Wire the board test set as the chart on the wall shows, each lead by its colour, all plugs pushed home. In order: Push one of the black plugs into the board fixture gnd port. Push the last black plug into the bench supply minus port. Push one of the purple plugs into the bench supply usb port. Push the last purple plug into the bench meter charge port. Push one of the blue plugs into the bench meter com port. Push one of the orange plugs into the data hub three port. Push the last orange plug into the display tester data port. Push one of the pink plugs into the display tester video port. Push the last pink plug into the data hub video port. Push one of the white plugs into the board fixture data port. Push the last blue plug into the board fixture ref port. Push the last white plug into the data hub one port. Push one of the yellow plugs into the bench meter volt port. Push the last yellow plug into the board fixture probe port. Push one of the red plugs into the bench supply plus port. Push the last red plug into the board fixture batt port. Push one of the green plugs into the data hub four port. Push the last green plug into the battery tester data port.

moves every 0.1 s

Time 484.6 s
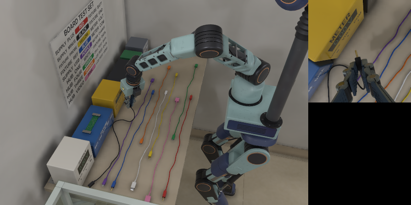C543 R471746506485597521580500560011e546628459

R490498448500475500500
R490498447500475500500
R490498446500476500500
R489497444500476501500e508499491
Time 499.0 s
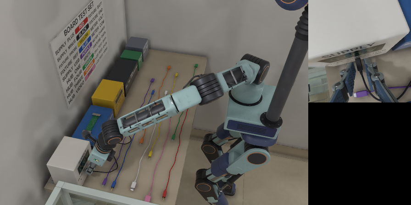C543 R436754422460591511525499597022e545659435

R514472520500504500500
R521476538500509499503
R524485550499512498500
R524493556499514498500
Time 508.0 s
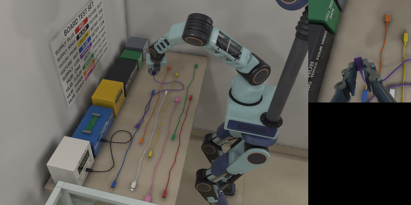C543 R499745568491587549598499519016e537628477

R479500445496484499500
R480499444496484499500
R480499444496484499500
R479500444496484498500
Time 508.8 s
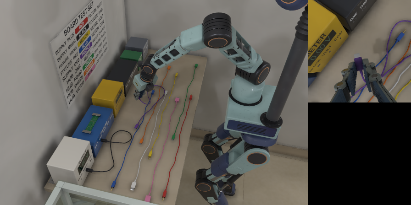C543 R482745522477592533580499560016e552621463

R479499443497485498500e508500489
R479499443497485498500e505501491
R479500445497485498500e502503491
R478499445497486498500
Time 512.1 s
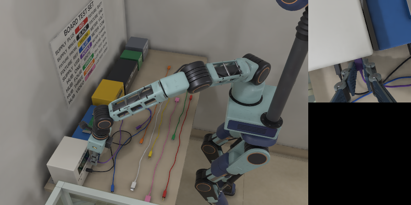C543 R439755433477597506525500597016e536656447

hold
R493500503
hold
hold
R496500502
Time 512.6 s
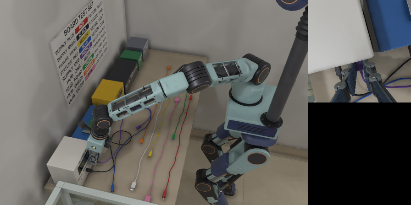C543 R439755433477597506525500597016e535657447

R498500502500500502511
R499500502
hold
hold
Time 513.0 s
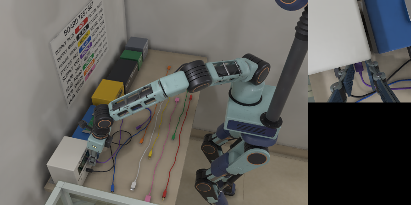C543 R439755434476597506525500597027e536656447

R501498499
R503488500
R507477503500499500500
R516472515500494500500
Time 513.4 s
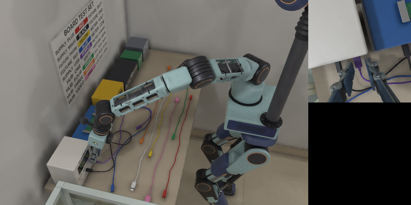C543 R441748434475597506523500597027e538651447

R526474529500488499494
R532482540500483499500
R533491544500480499500
R533498545501478499500
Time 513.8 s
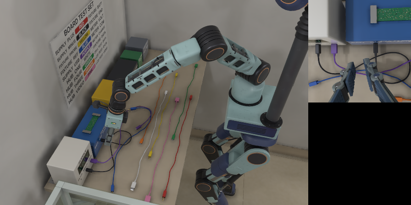C543 R454741451474597498497501600021e546629458

R533500544501477499500
R533503545501476498500
R531506546500476498500e503479543
R530510545500477498500e502485542
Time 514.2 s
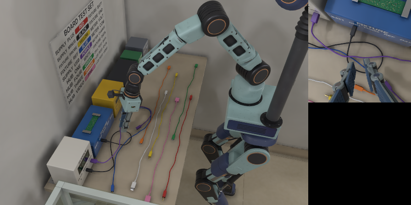C543 R468743471477597490462501592021e549617476

R530511543501478499500
R528511541501481499500
R525510536500484499500
R520509529500488499500
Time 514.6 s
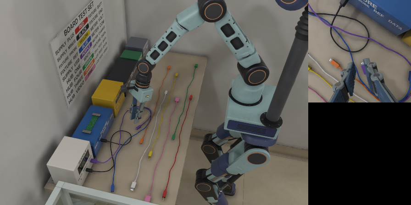C543 R480748488481597485438500579021e550613494

R515507522500492499500
R508503511
R503501504
hold
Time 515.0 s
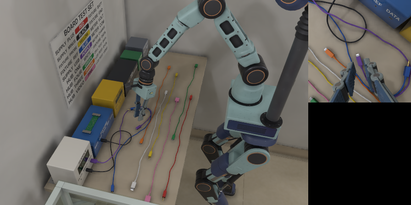C543 R483749492482597483435501576021e551613499

hold
R500511499500498500500
R501522499500495500500
R501528500500495499500
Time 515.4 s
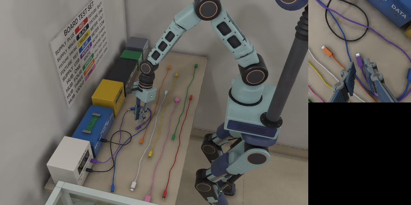C543 R483755491483597483431501573021e548615501

R500527499500496500500
R500522499
R500515500
R500507500500500500500
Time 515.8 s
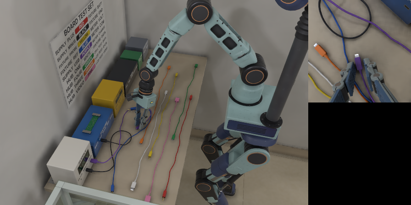C543 R483763491484597482429501571021e541621503

hold
hold
R500500500500500500479
hold
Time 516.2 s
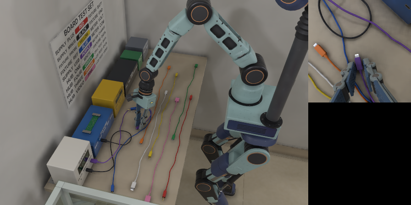C543 R483764491484597482429501571014e541621503

hold
hold
hold
hold
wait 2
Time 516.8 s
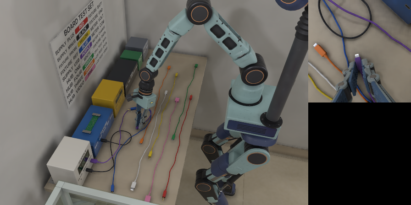C543 R483764491484597482429501571012e541621503

R500488500500503500500
R500477500500507500500
R498471502500515500500
R496473506500522500500
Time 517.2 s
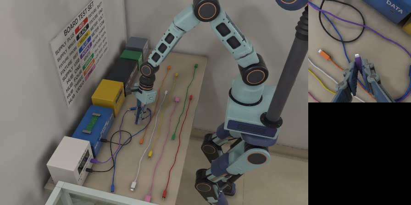C543 R483754492481597485442501581012e546616500

R493477509500526500500
R489482512500528501500
R486487514500528501500
R486491515500528501500e500502475
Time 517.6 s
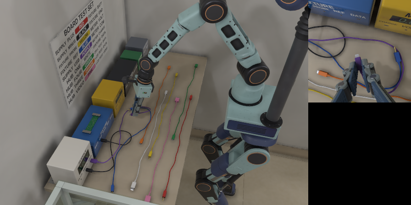C543 R478747498476597494480501598012e551612492

R485493516500528500500e496506474
R482496518501527500500
R479501522501524500500
R477507523501520501500
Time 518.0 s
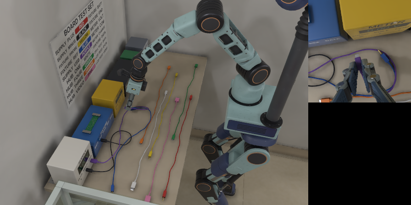C543 R469746506476597504519500598012e548617482

R481518517501511501500
R486525509
R488520505
R488509503
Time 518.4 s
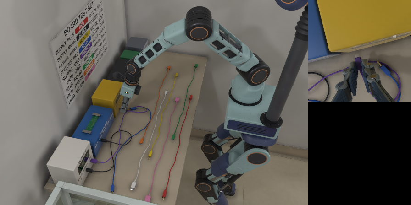C543 R464754510476597506525500597012e539625482

R493502502
hold
R500500500
hold
hold
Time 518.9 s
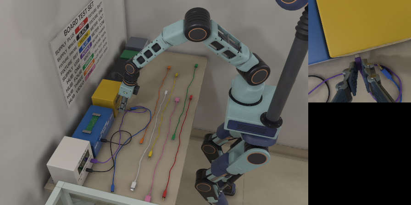C543 R462755510475597506524500597012e538626482

R497500500
R495500501
R493500502
R492500502
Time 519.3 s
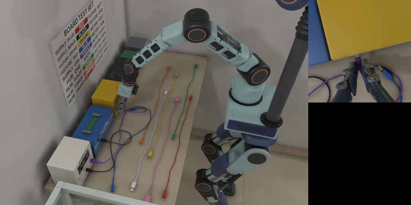C543 R461755510476597506524500597012e537627482

R492500502
R492500502
R491501502
R490501503
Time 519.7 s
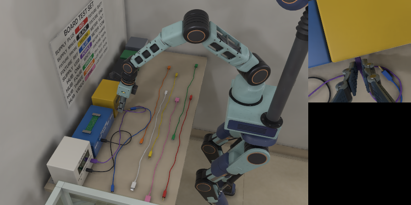C543 R460755511477597506524500597012e536628482

hold
hold
R493501502
hold
hold
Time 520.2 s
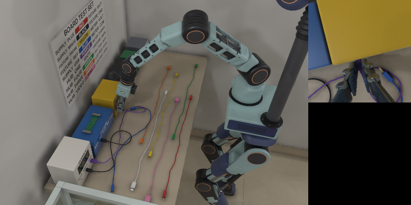C543 R459755511477597506524500597012e536628483

R496500501
R498501501500500502511
hold
R500500500
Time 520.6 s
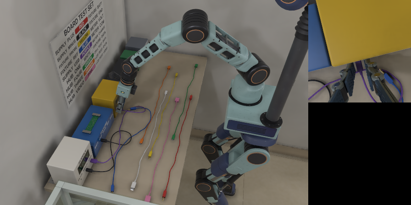C543 R459755511476597506525500597023e536628483

hold
R501498500
R503488500
R507478501500499500500
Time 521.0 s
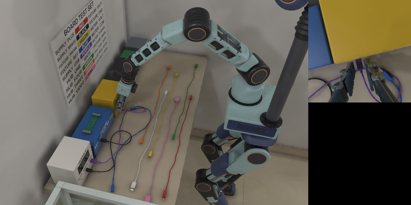C543 R460751511475597506524500597023e538626483

R515478508500490499500
R521485516500479499497
R523496521500474499500
R522504520500474498500
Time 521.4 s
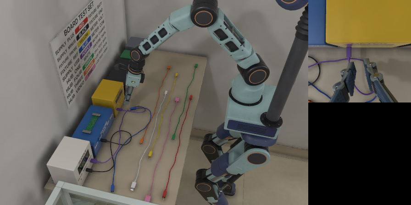C543 R469746518475597499494500600020e544618494

R519509518500478498500
R516508516499482499500
R510505509499490499500
R503501503500497500500
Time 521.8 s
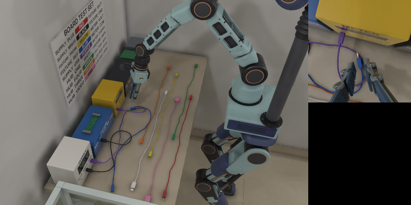C543 R474749523477597493473501596020e546617505

hold
hold
R502511500
R503521498500501499500
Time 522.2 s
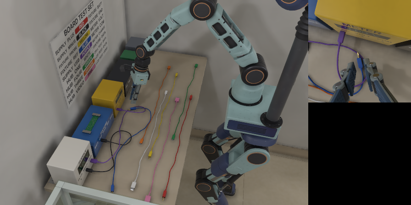C543 R475752522478597493473501596020e545617506

R502527498500502499500
R501525499500502500500
R501521500
R501514500e493508502
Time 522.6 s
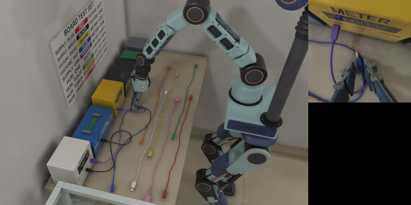C543 R475762522478597493475501597020e540623508

R500507500e496504499
R500502500
hold
hold
R500500500500500500480
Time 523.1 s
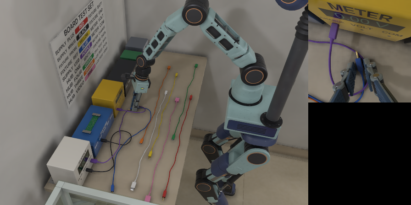C543 R475763522478597494475501597020e539624508

hold
hold
hold
hold
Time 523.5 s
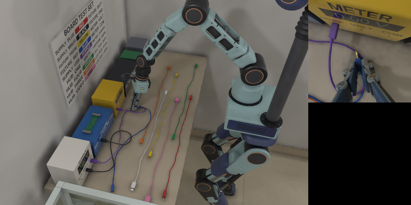C543 R475763522478597494475501597011e539624508

hold
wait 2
R500489500500504500500
R500479502500509501500
R499477507500518501500
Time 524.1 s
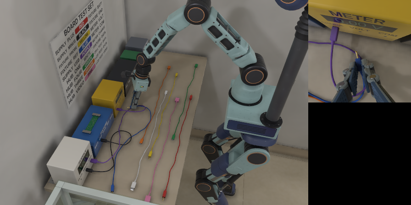C543 R475758523477597495481501598011e541621505

R498483514500525501500
R496491519500527501500
R493497521500525501500
R489501517500516500500
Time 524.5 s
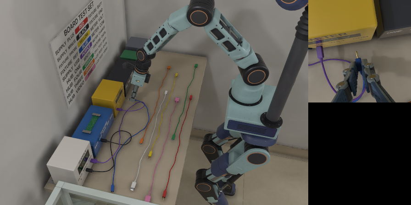C543 R473754530475597504519501598011e541620498

R487502510501506500500
R491502504
R497501501
hold
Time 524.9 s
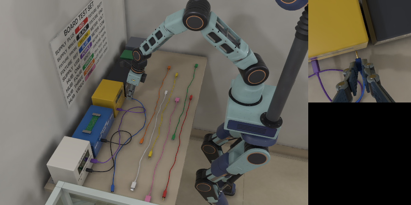C543 R469755533476597506525500597011e539623497

hold
R500499501
hold
hold
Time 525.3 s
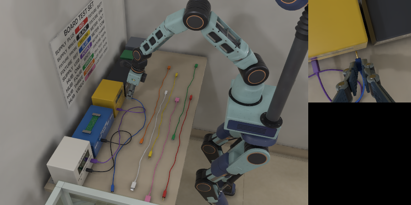C543 R470754533475597506525500597011e539623497

hold
R499500500
R496500501
R494500502
R493500502
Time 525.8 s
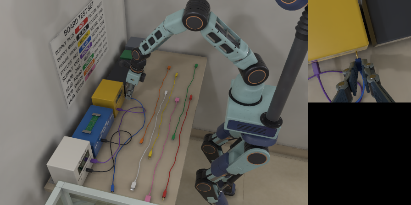C543 R468754533476597506524500597011e538624497

R493499502
R493500502
R492500502
R494500502
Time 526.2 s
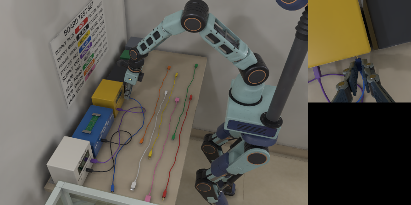C543 R466754534476597506524500597011e537625497

R494500502
R492500502
R492500502
R491500503
